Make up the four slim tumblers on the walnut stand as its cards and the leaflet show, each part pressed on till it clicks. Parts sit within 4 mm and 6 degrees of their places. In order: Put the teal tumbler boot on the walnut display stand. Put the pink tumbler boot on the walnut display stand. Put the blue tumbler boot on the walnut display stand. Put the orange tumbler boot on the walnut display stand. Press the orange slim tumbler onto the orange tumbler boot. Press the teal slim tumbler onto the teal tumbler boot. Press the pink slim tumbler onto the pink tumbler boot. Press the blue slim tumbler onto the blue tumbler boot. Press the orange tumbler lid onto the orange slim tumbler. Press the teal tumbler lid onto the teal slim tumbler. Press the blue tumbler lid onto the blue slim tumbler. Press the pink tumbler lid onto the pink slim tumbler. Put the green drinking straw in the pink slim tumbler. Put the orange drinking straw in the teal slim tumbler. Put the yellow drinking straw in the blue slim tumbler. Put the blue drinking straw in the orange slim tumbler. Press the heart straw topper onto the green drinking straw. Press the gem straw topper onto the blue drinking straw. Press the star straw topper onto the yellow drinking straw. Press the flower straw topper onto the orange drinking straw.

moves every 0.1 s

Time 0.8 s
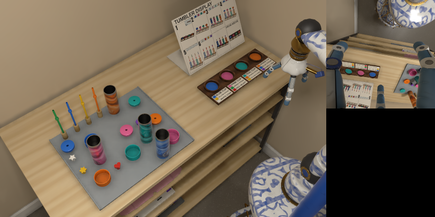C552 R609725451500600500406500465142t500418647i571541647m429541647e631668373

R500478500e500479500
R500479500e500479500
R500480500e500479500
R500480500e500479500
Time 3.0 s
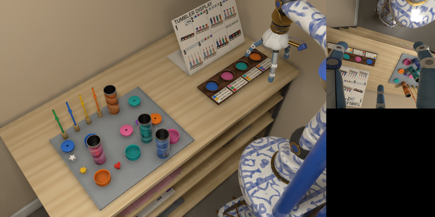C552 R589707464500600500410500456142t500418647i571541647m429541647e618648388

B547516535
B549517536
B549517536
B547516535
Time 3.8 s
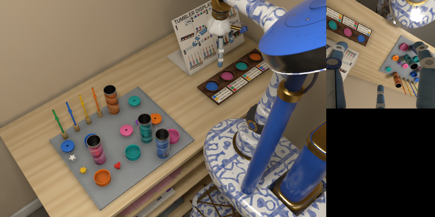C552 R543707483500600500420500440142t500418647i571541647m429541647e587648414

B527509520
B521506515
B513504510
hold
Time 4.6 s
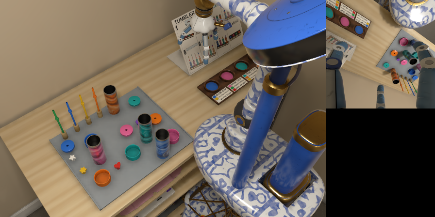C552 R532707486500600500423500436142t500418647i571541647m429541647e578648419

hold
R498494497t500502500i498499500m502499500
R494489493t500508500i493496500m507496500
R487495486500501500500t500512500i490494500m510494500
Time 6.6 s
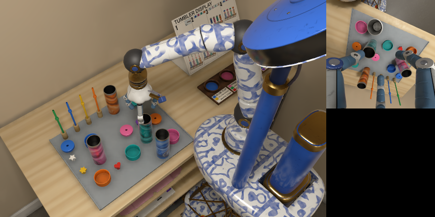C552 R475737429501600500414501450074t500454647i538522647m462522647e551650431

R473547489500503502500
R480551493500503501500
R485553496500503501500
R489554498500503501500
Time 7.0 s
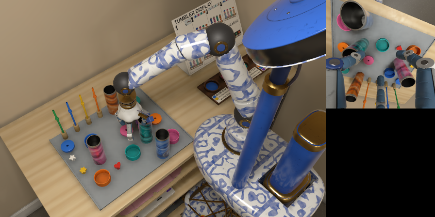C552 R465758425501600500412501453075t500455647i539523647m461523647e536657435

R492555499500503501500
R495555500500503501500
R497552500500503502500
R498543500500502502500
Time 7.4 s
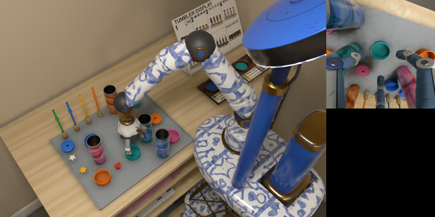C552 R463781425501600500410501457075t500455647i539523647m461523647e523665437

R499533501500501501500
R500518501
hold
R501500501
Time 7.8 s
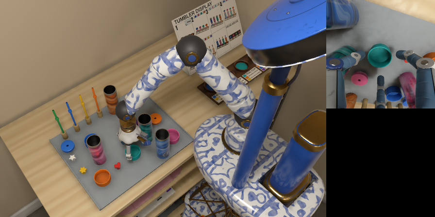C552 R463790425500600500409500458075t500455647i539523647m461523647e518669438

hold
hold
hold
R499510501
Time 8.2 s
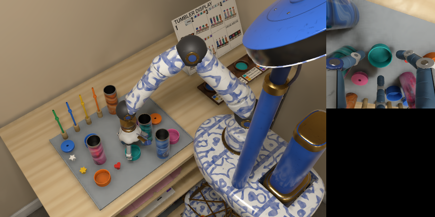C552 R463790425500600500409500458075t500455647i539523647m461523647e518669438

R498520502
R498523502
R499519501
R501511501
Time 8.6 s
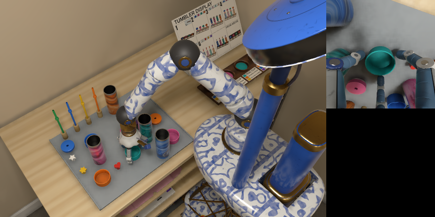C552 R462798425500600500409500458075t500455647i539523647m461523647e514673438

R500504500
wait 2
Rt500503500i498498500m503498500
Rt500505500i496497500m504497500
Rt500505500m504497500
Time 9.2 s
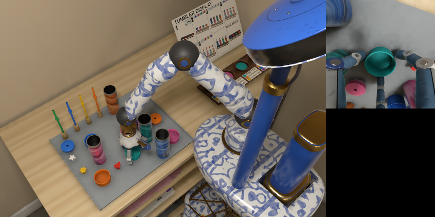C552 R462799425500600500409500458071t500457647i538521647m463522647e513674438

Rt500505500i495498500m505497500
Rt500506500i495498500m505497500
Rt500506500i495498500m505497500
Rt500502499i497498499m503498499
Rt500504498i494496498m507496498
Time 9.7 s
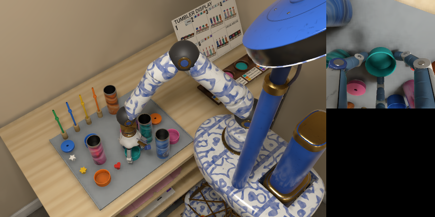C552 R462799425500600500409500458062t500461647i534520647m466519647e513674438

R500498500
R501490500t500505499
R501479499
R502467494
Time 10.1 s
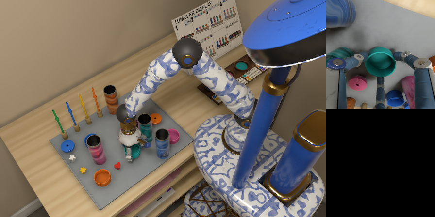C552 R462794425500600500409500458061t500462646i533519646m467519647e515672438

R503458490
R506452486
R509449486
R515449491
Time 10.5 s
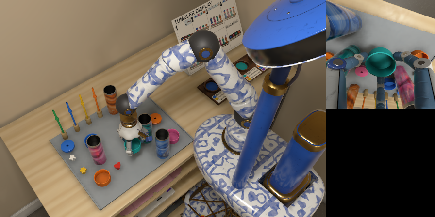C552 R465773420499600500409500458060t500462646i533519646m468519647e527662435

R520452500
R525461513
R529470524
R532480535
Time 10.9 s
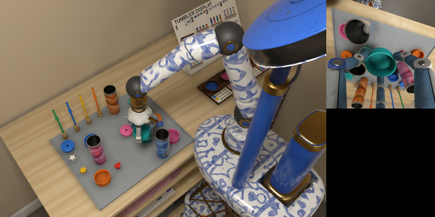C552 R476758426499600500409499458060t500462646i533519646m468518647e544653433

R533488542
R534494545
R534497547
R533500547i496496499m504498499
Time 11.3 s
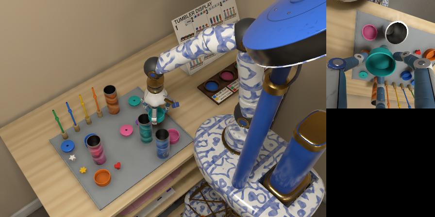C552 R490755445499600499409499458059t500462646i533519646m468518646e557649431

R533503547
R533504546
R534505547
R534507547
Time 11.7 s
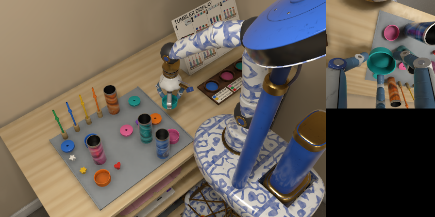C552 R504757464499600499409499458059t500463646i534518646m468518646e563648431

R534508545
R536509545i494498499m504497499
R536509544
R537509543
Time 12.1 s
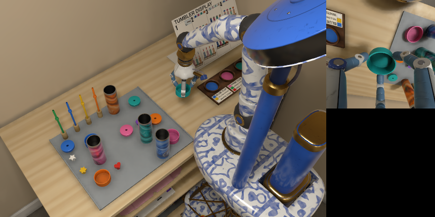C552 R519761483499600499409499458059t500463646i533518646m468518646e563649435

R538510542
R539511541
R539511541
R540511539i495498499m505499499
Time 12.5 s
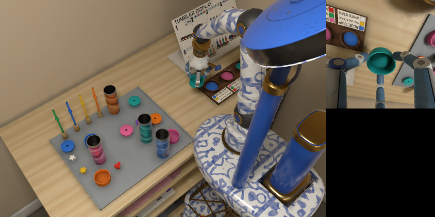C552 R535766500499600499409499458058t500463646i533518646m468518646e564650443

R541512538
R541512538
R542512538
R542512537
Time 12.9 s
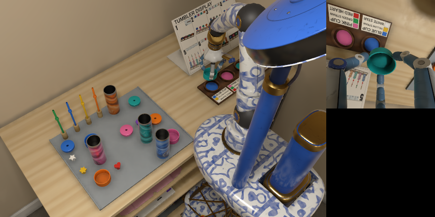C552 R553771515499600499409499458058t500463646i533518646m468518646e565653455

R543513537
R543513537
R543512536
R543511536
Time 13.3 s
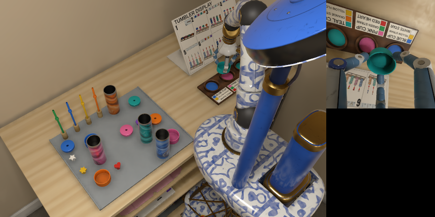C552 R571776531499600499409499458058t500463646i533518646m468518646e570659468

R543511537i494499499
R542511537
R541511537502500499500
R540513536m505498499
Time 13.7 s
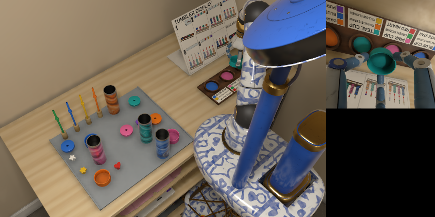C552 R588780546500600499409499458058t500464646i532519646m468518646e577668480

R536514532
R527516525
R517517516
R507511508
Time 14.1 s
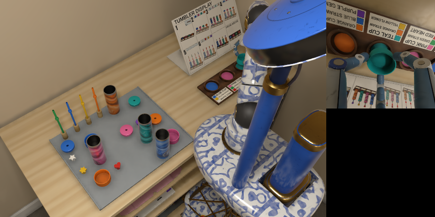C552 R598787555500600499409499458058t500464646i532519646m468518646e583678489

R502504503
Rm505499499
hold
R500502500
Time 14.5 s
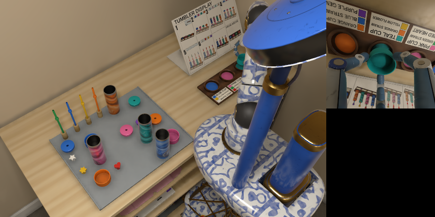C552 R598787556500600500409500458058t500464646i532519646m468518646e583679490

R498511501
R497519503
R497520503t500502500i495497499
R498516501
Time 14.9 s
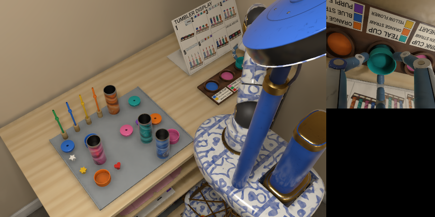C552 R597795556500600500409500458058t500464646i533519646m468518646e584683492

R499514500
R499512500i494499499
R499508500t500504499i494500499
R499504500
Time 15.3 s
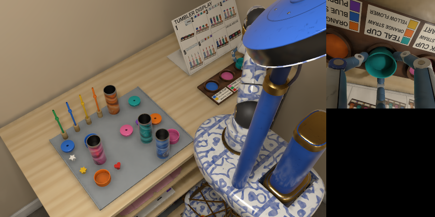C552 R597798556500600500409500458059t500462647i533518646m469519646e584685494

Rm504498499
hold
Rt500503499i496499499m503498499
Rt500501500i499499500m501500500
Rt500499500i501500500m499500500
Rt500499500i501501500m498501500
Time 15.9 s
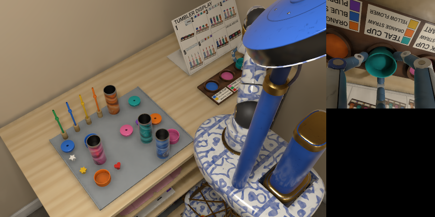C552 R597798556500600500409500458060t500462647i533519646m469519646e584685494

Rt500498500i502502500
Rt500498500i503502500m497502500
Rt500494500i506504501m493504501
Ri508506501m491505501
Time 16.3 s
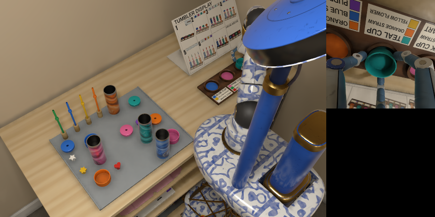C552 R597798557500600500409500458067t500457647i534519646m464521646e584685494

Ri509507501m494503500
Ri510507501m498501500
Ri511508501
Ri511508501
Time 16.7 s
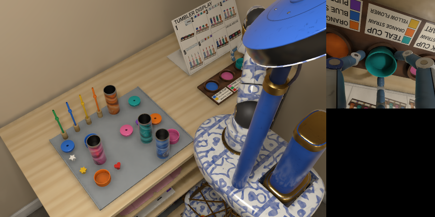C552 R597798557500600500409500458073t500455647i536520646m460523647e584685494

Ri511508501
Ri502502501
Ri496497500
Ri494496500
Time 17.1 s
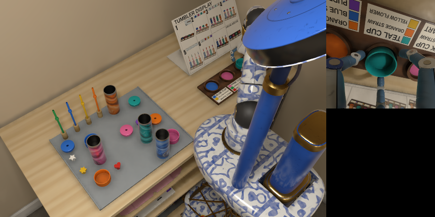C552 R597799556500600500409500458078t500455647i543525647m461523647e584685494

hold
R500495500i497498500
R500486500
R499479498
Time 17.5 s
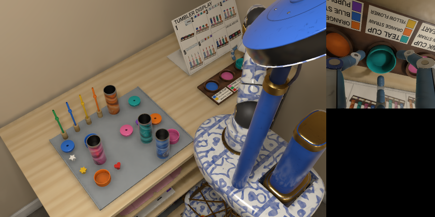C552 R597795556500600500409500458076t500455647i540523647m461523647e584684493

R496478494
R488482486499499500500
R479488477499498500500
R472494467499497500500
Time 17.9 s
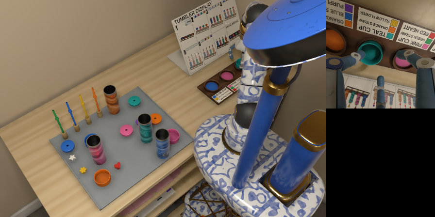C552 R591788549500600500410500456075t500455647i539523647m461523647e581676487

R467498460499497501500e483476478
R464499457499496501500
R463499457499496501500
R464499457499496500500
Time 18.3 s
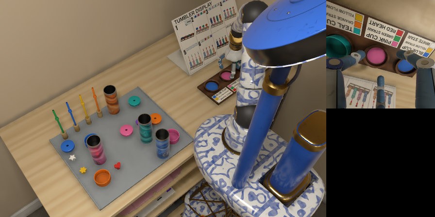C552 R576788531499600500412499452075t500455647i539523647m461523647e574666477

R464498457499497500500
R463497456499497501500
R463497456498496501500
R464498457498496501500
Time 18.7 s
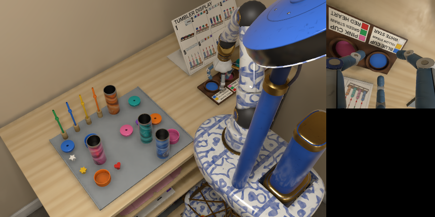C552 R561787512499600499415499447075t500455647i539523647m461523647e568659466

R463499458499496501500
R463499457499496501500
R464499456499496501500
R463500456498496501500
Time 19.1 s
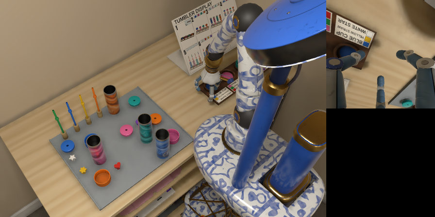C552 R545786494498600499418498442075t500455647i539523647m461523647e563654456

R463500456499497501500
R463500457499497501500
R463500456499496501500
R463501457498496501500
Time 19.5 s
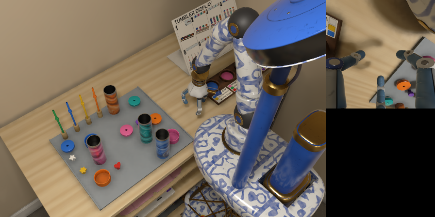C552 R530786475498600499421498438075t500455647i539523647m461523647e558652448

R462500457498496501500
R462499457499496501500
R462498456499496501500
R464499458499497501500
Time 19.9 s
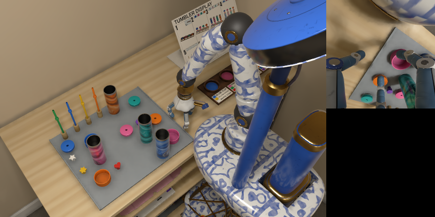C552 R515786457498600498425497434075t500455647i539523647m461523647e552652442

R467500461499497502500
R473504469499497502500
R481510480e480506498
R489510489e483506500
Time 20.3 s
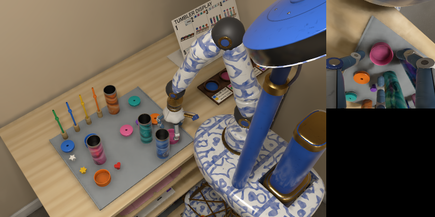C552 R505789446497600498427496432075t500455647i539523647m461523647e545653438

R495505495499500500500e492503501
R499501499e499501501
hold
hold
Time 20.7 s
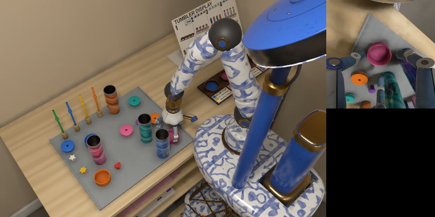C552 R504790445497600497427496432075t500455647i539523647m461523647e543654438

hold
R501509501
R502519501
R501522501
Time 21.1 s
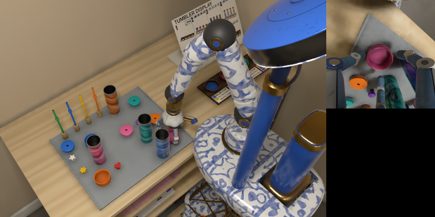C552 R505795445497600497427496432075t500455647i539523647m461523647e539656440

R501519501
R501511500
hold
hold
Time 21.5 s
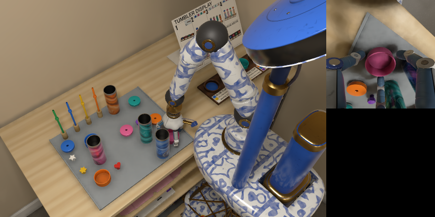C552 R505799445497600497427495432075t500455647i539523647m461523647e534659442

hold
Rt500503500i498498500m502498500
Rt500505500i496497500m504497500
R500500500t500505500i496497500
Rt500505500i495498500m504498500
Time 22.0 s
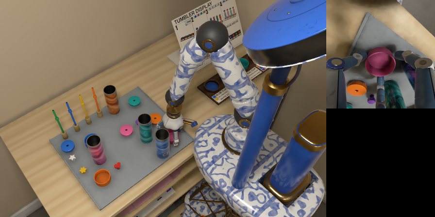C552 R505799445497600497427495432068t500459647i537521647m463521647e534659442

Rt500505500i495498500m504498500
Rt500505500i495498500m504498500
Rt500501500i499499500m501500500
Rt500504499i495497499m505497499
R500498500t500505498i494496498m506496498
R500491501i493496498m507496498
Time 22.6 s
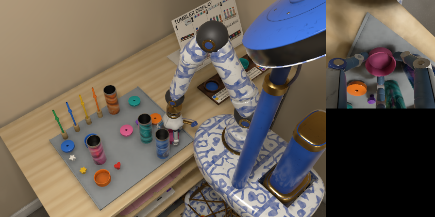C552 R505798445497600497427495432062t500462647i533519647m466520647e534659442

R502483502t500505499
R507481508m506496499
R513485516
R520492527
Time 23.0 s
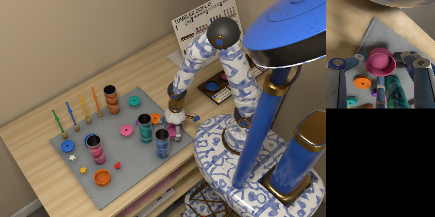C552 R508792449497600497427495432060t500462647i532519646m466520646e543655442

R526497535
R532498541
R533498542
R534497543
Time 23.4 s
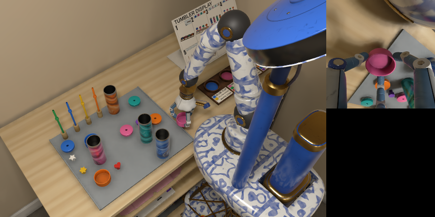C552 R520791465496600496427495432060t500463647i532519646m467519646e551654449

R533496543
R533495542
R534494542
R534494543
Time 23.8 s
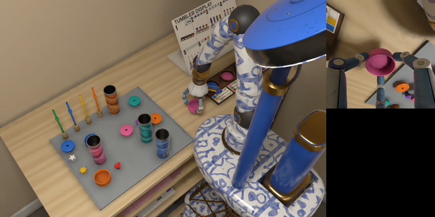C552 R534789482496600496427494432059t500463647i532519646m467519646e560654455

R534495543t500505499i496496499
R533496543501500499500
R533497543
R533498542
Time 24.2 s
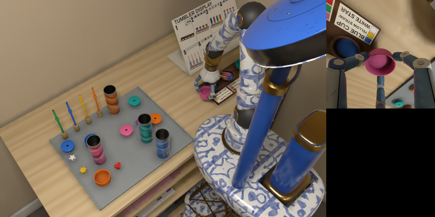C552 R548787501496600496427494432059t500463647i532518646m467519646e567656461

R533498542e510509518
R533498542
R533497542
R533495542m504496499
